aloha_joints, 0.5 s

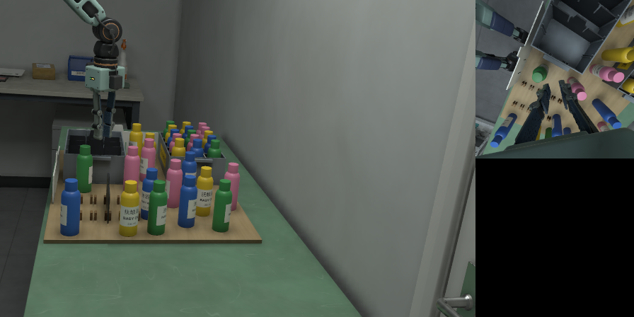R joints 11 19 23 116 -9 47 62, 445 70 191, 0 2 -100, 71 71 1, 24. Torso joints 406. Base. Camera 425 -1547 609, 24 93 -28, 97 -22 11
[0.189, 0.325, 0.402, 2.018, -0.152, 0.821, 1.084, 0.17, 0.406, 0.000, 0.000, 0.000]

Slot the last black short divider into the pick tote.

[0.269, 0.323, 0.277, 2.014, -0.101, 0.805, 1.222, 0.17, 0.406, 0.000, 0.000, 0.000]
